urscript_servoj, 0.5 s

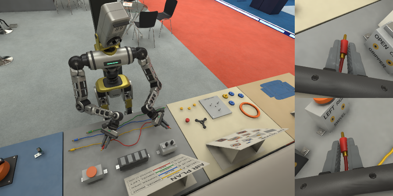R joints 28 10 -47 90 -29 -101 -97, 517 -184 89, 55 -61 -57, -74 -67 0, 14. L joints 25 23 -41 96 -22 -92 -101, 528 272 89, 58 59 -56, 71 -70 0, 14. Torso joints 485. Base. Camera 937 -125 1001, -59 30 -75, 37 92 8
servoj([0.4939, 0.1762, -0.8174, 1.5687, -0.5049, -1.7648, -1.6972]) # right
rq_move(223) # right
servoj([0.4377, 0.4028, -0.7147, 1.6744, -0.3893, -1.6126, -1.7553]) # left
rq_move(223) # left
set_torso([0.485])
set_base([0.000, 0.000, 0.0000])

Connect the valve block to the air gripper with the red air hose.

servoj([0.4827, 0.2449, -0.9056, 1.6633, -0.4078, -1.5397, -1.8334]) # right
rq_move(255) # right
servoj([0.4108, 0.5039, -0.7793, 1.7779, -0.2725, -1.3667, -1.8883]) # left
rq_move(255) # left
set_base([0.000, 0.000, 0.0001])
